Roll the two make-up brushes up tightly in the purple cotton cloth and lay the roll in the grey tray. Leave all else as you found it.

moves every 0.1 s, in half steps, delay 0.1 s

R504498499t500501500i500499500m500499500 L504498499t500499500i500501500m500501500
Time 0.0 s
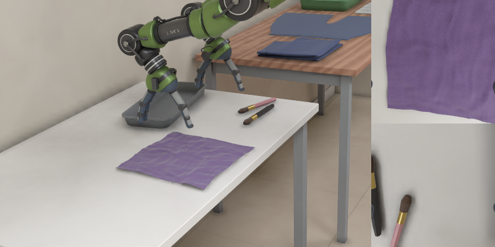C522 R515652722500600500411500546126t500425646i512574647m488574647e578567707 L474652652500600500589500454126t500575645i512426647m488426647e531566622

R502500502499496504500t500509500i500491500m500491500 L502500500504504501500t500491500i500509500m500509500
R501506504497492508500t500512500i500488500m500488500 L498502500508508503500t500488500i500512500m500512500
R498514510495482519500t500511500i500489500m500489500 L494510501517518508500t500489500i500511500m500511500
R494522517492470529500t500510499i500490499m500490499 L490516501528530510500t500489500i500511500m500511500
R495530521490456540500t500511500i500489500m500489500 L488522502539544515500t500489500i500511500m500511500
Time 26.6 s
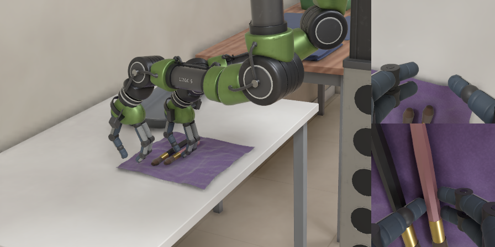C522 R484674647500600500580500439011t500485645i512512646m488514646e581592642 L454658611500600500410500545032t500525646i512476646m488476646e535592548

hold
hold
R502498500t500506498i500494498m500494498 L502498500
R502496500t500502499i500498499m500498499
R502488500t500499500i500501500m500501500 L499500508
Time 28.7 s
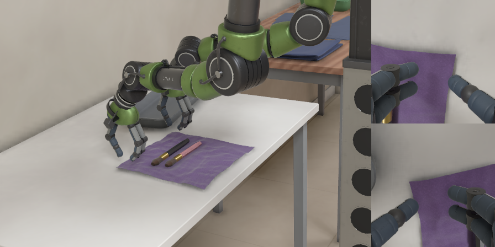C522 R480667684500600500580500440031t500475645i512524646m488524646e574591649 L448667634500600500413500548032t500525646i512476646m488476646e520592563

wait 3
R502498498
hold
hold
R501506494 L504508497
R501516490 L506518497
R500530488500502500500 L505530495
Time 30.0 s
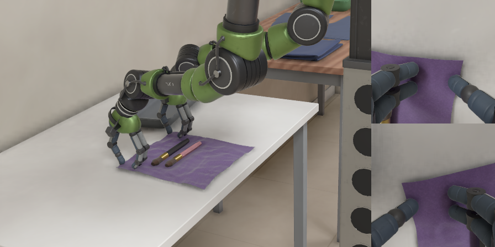C522 R479674682500600500579500439031t500475645i512524646m488524646e573590649 L448674634501600500413501549032t500525646i512476646m488476646e519592564

hold
Rm500500501
Rt500499501 L504504497
hold
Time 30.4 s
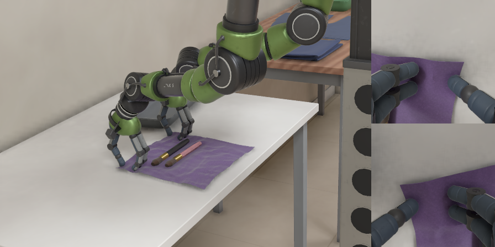C522 R479675682500600500580500439031t500476645i512524646m488523646e572590649 L448675634500600500413500549031t500525645i512476646m488476646e519591565

Lt500501500
Rm500501500
R504504497t500505500i500496500m500495500 L504504497t500496500i500504500m500505500
R506504497 L505504495
R509504495t500505500i500496500 L509504495
R511504494t500505500i500496500m500495500 L511504492t500496500i500504500m500505500
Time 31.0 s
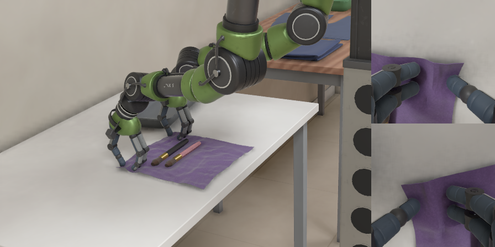C522 R479675682500600500580500439025t500479645i512522646m488521646e572590649 L448675634500600500413500549027t500522645i512479646m488479646e519591565

R511504494t500505500i500496500m500495500 L511504492t500496500i500504500m500504500
R511504494t500505500i500496500m500496500 L511504492m500504500
R511502494t500505500i500496500m500496500 L511504492t500496501i500504501m500504501
R511502494t500504500i500496500m500496500 L511504492m500504501
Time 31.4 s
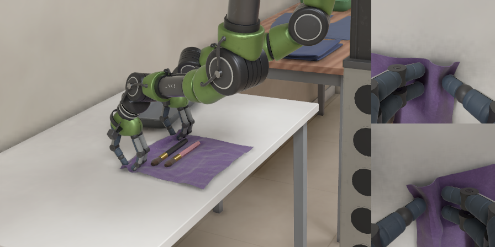C522 R480675681500600500580500439015t500484645i512517646m488515646e573591649 L449675633500600501413500549017t500518645i512483646m488484646e520592563

R511502494t500504500i500496500m500496500 L511504492t500496500i500504500m500504500
R511502494t500504500m500496500 L511504492t500495500i500505500m500505500
R511502492t500504501i500496501m500496501 L511504490t500495500i500505500m500505500
R511502492t500504501m500496501 L511504490m500505500
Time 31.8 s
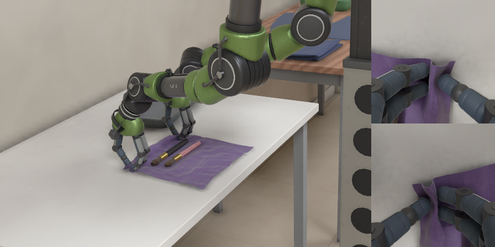C522 R482675681500600500580500439005t500489645i512512646m488511646e575591648 L451675633500600500413500549008t500513645i512488646m488489646e520592563

R511502494t500504500i500496500m500496500 L511504490t500496500i500504500m500505500
R511504494t500505500i500495500m500495500 L511504492t500496500i500504500m500505500
R509504495t500505500i500495500m500495500 L511504492t500496500i500504500m500505500
R511504494t500501500i500495500m500495500 L511504492t500496500i500504500m500505500
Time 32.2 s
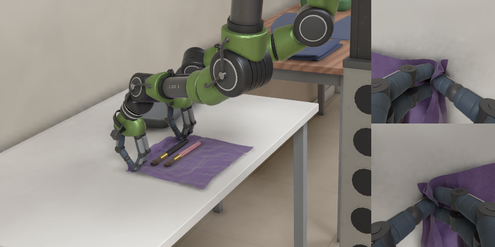C522 R483675680500600500580500439000t500494645i512508646m488507647e576591648 L452675632500600500413500549000t500508645i512493646m488495646e522592561

R511502494t500500499i500494499m500494499 L511502492498500500500t500501500i500504500
R511496494i500493499m500498499 L509496493i500505500
R510486497t500510496i500494497m500493497 L509486493t500495498i500503499m500504498
R510472497t500518492i500490495m500489494 L509472493t500487494i500507496m500508495
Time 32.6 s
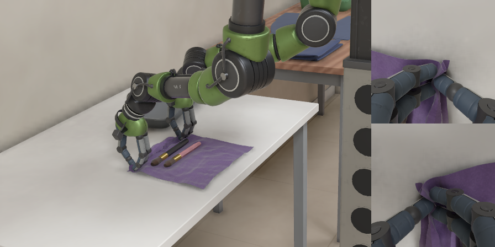C522 R484674679500600500580500439000t500491646i512504647m488504648e577591647 L453674631500600500413500549000t500510646i512496647m488497647e522592560

R507464495t500523488i500486492m500484492 L507464495t500480490i500511493m500513492
R507466495 L507466495t500479489i500514492m500516492
R506474497 L505476495
L504486497
